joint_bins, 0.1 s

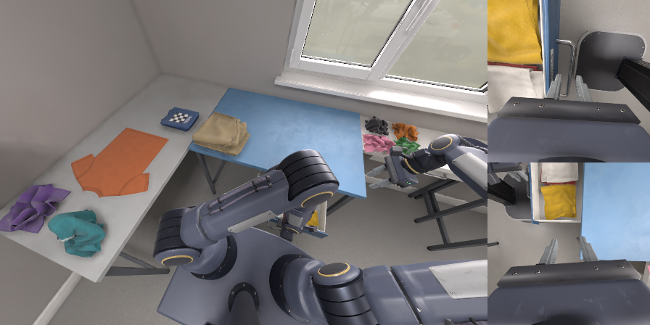R joints 52 38 46 81 -28 74 -99, 479 -361 991, -3 34 -94, 100 10 0, 43. L joints -61 78 -8 109 -40 11 8, 258 -106 744, 8 0 -100, -100 -1 -8, 27. Torso joints 554. Base. Camera 40 20 1556, 53 18 -83, 32 -95 0

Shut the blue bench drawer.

128 128 128 128 128 128 128 100 127 131 127 126 128 126 129 63 128 128 128 128
